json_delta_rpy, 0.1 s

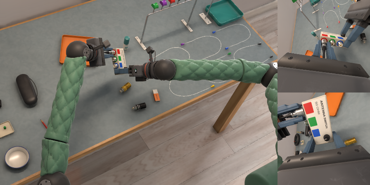R 858 -59 949, 69 45 -56, 7 -82 -57, 55. L 924 -35 1014, 8 -81 -58, -79 30 -53, 17. Camera 75 701 2396, 37 -43 -82, -58 -80 16

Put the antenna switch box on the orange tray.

{"right": {"grip": 0.41}, "left": {"position": {"x": -0.3, "y": 0.2, "z": 0.2}, "rotation": {"roll": 1.4, "pitch": -9.3, "yaw": -6.8}, "grip": 0.07}}
